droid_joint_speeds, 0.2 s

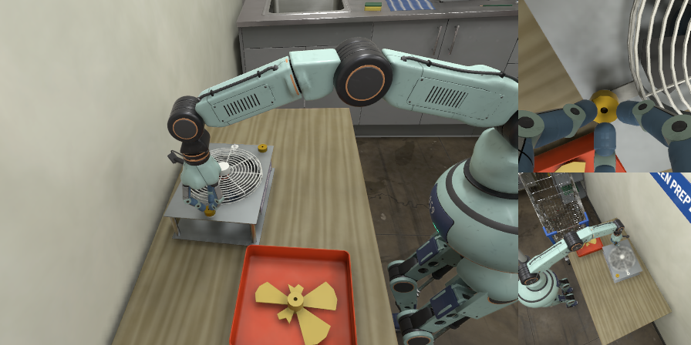R joints -6 60 43 0 71 156, 676 74 942, 0 0 -100, -86 -51 0, 14, tips 0 -16 147, 13 12 149, -9 5 145. Torso joints 303. Base. Camera 449 660 1563, 11 -75 -65, -99 -9 -7

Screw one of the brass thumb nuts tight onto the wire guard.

[-0.01, -0.04, 0.06, -0.02, -0.04, -1.97, 0.89, 0.000, 0.000, 0.000, 0.001, -0.008, -0.001, 0.000, 0.000, 0.000, 0.000, 0.000, 0.000, 0.00]
